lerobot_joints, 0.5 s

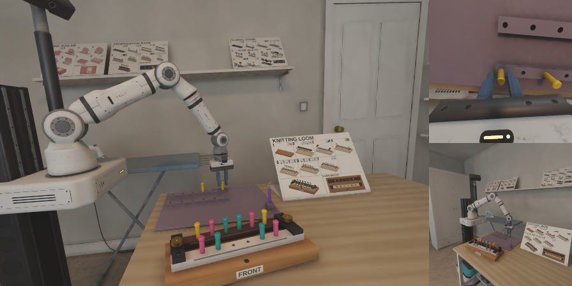R joints -24 59 89 -1 32 102, 602 242 55, 0 0 -100, -98 -22 0, 25. Torso joints 604. Base. Camera 550 -695 406, 2 99 -15, 100 -3 -6
{"j1.pos": -24.2, "j2.pos": 58.7, "j3.pos": 88.7, "j4.pos": -0.6, "j5.pos": 32.5, "j6.pos": 102.0, "grip.pos": 23, "t1.pos": 603.9, "forward.pos": 0.0, "left.pos": 0.0, "turn_left.pos": 0.0}

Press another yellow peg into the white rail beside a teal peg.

{"j1.pos": -24.2, "j2.pos": 58.6, "j3.pos": 88.9, "j4.pos": -0.6, "j5.pos": 32.4, "j6.pos": 102.0, "grip.pos": 0, "t1.pos": 603.8, "forward.pos": 0.0, "left.pos": 0.0, "turn_left.pos": 0.0}
